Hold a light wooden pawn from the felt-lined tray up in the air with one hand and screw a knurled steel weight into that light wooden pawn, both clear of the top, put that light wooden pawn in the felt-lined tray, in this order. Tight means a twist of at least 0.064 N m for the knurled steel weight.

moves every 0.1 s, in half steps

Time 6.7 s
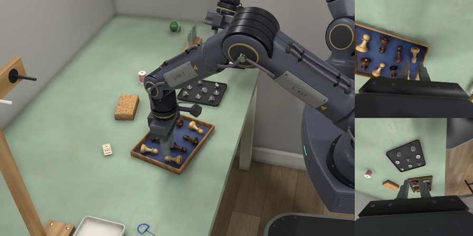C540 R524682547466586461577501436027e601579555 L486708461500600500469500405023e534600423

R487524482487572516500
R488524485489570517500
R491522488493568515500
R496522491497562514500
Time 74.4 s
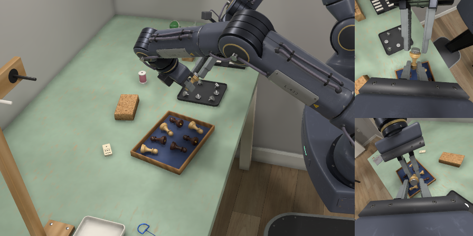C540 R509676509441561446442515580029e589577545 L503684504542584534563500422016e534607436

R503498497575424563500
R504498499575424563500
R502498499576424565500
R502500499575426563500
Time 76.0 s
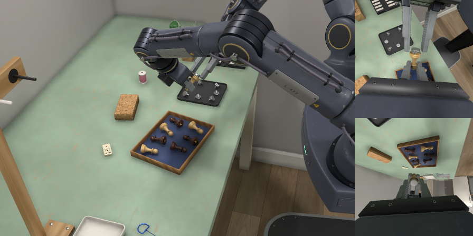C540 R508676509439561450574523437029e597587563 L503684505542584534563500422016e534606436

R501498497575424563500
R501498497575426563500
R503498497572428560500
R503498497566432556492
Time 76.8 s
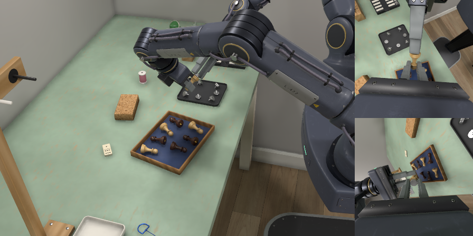C540 R508676509438559448555580525019e599595571 L503684504542584534563500422016e534606436

hold
R501498497497504499500
R501498497475526480492
R502500499446554454500
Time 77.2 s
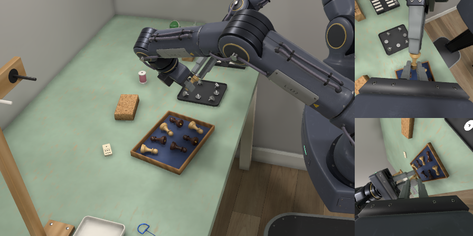C540 R508676509438559449566575507019e599595571 L503684505542584534563500422016e534606436

R501500497430570441500
R501500497428574440500
R502498499425576437500
R504498499425574439500
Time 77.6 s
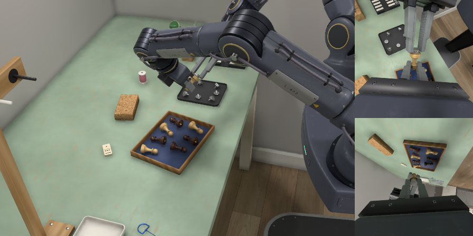C540 R508676509438561450574525438019e597590566 L503684505542584534563500423016e533607436

R503500497425576437500
R503500497427574438500
R501498497427574438500
R501498497427574438500
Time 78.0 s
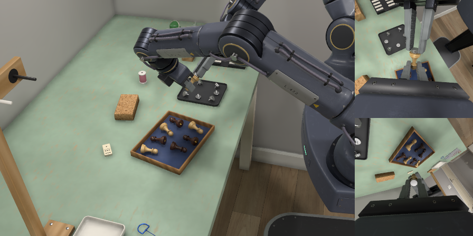C540 R508676509439562451527458414019e595583558 L503684504542584534563500423016e534606436

R501500497425576437500
R503500497425576437500
R504500499426574436500
R503500497427574438500
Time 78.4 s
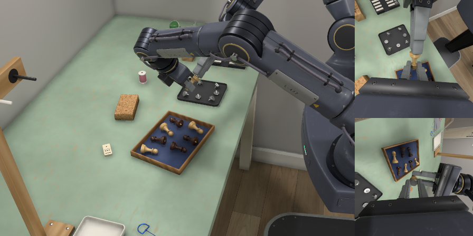C540 R508676509441563449458422453019e592579551 L503684505542584534563500422016e534606436

R503500497426576436500
R503500497426576436500
R503500497427574438500
R503500497427574438500
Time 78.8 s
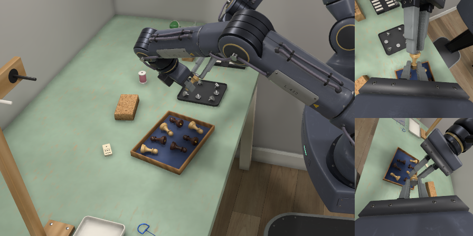C540 R508676509441562448420447527019e590578547 L503684504542584534563500422016e534607436

R503498497425574437500e493500494
R503498497425574437500
R503498497425574437500
R503500497427574438500
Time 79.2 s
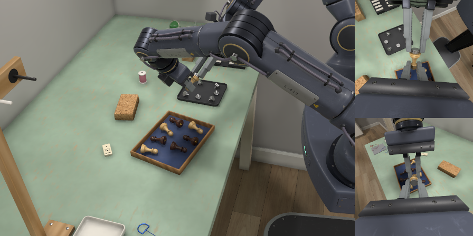C540 R508676509441560447441512580019e589577546 L503684504542584534563500422016e534607436

R502500495425576437500
R501498497425576437500
R501498497422576436500
R501498497423574437500 L502498499
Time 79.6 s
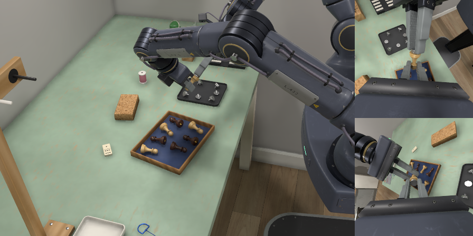C540 R508676509439560447506570571019e589577544 L503684504542584534563500422016e534607436

R501498497423574437500
R501498497428572440510
R501498497450550459500
R501498497478524481500
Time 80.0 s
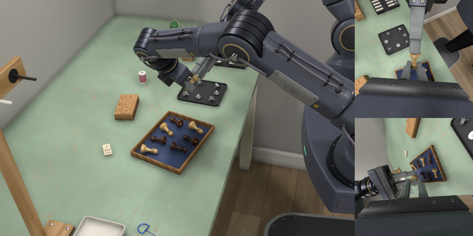C540 R508676509438559448556579525020e588576543 L503684504542584534563500422016e534607436

hold
hold
hold
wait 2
R503498497529468525500
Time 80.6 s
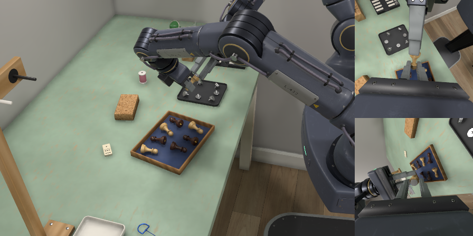C540 R508676509438560449556579524029e588576543 L503684505542584534563500422016e534607436

R503498497560438552500
R501498497575424563500
R501500497575426561500
R503500497575424563500
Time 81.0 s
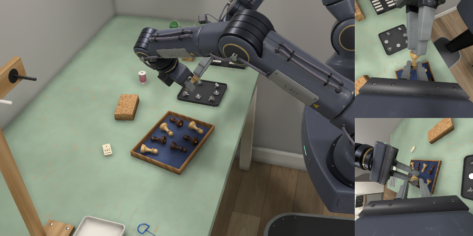C540 R508676508440560447500566575029e588577544 L503684505542584534563500422016e534607436

R504500499575424563500
R504498499575424563500
R501498497575426561500e505506513
R501498497575426561500
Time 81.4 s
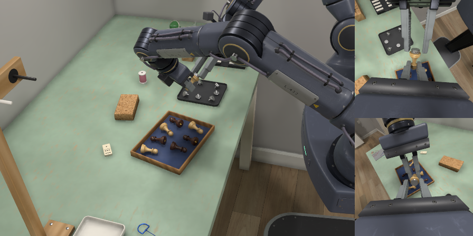C540 R508676508441561446436507577029e589577545 L503684505542584534563500422016e534607436

R502500499575424563500
R502498499574424564500
R502500499575424563500
R501498497575426561500
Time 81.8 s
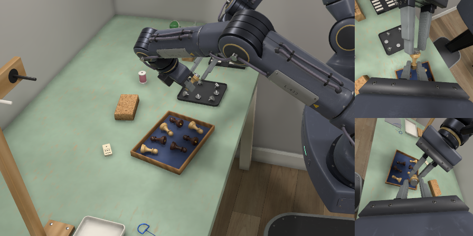C540 R508677509442562448421442519029e590578548 L503684505542584534563500422016e534607436

R501498497575426561500
R502498499573426562500
R502500499576422565500
R501500497575422563500
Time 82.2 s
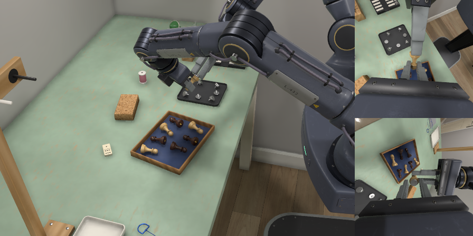C540 R508677509441563450464424447029e592579551 L503684505542584534563500422016e534607436

R501498497575424563500
R501498497576424565500
R504498499574426564500e512524538
R502498499573426562500
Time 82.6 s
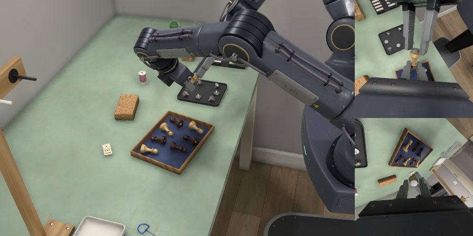C540 R508677509439562451532463413029e594583557 L503684505542584534563500422016e534607436

R502498499575424563500
R501498497575424563500
R501498497575424563500e511534541
R501498497575424563500
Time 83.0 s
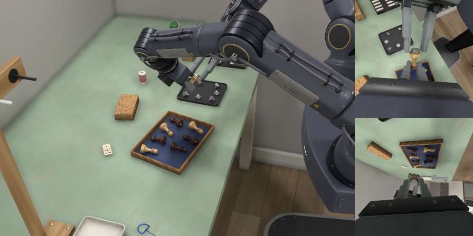C540 R508676509438561450576531444029e597589564 L503684505542584534563500422016e534607436

R501498497575424563500
R500498496572426560500
R502498495569430557492
R503498497545456539500
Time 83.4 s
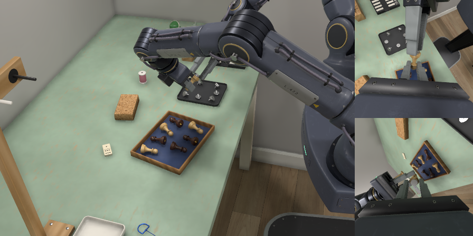C540 R508676509439560448563577514029e598594570 L503684505542584534563500422016e534607436

R504498499519482516500
hold
R501498497500500500492
R501498497500500500492
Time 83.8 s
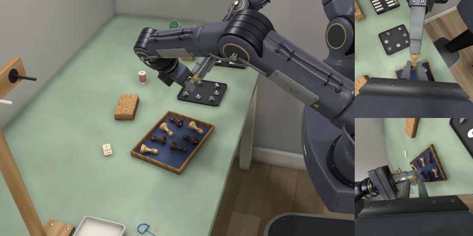C540 R508676509438559448555579525019e599595571 L503684505542584534563500422016e534607436

hold
hold
R501498497497502499492
R501500497475524480500
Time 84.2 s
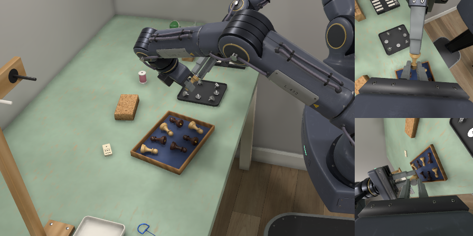C540 R508676509438559448557579522019e599595571 L503684505542584534563500423016e534607436

R501500497449552455500
R501498497433568442500
R501498497430572441500
R502500499429572442500
